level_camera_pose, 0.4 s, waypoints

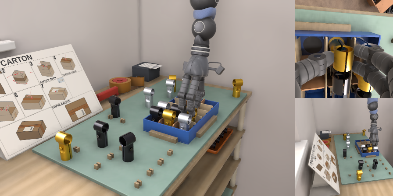R 144 374 821, -13 97 -20, -53 -24 -81, 28, tips 0 -26 176, 15 24 178, -15 24 178. Base. Camera 470, 0 38 93, 100 1 0
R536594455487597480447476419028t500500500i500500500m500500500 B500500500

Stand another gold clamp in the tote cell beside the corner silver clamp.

R536594455487597480447476419030t500498500i500502500m500502500
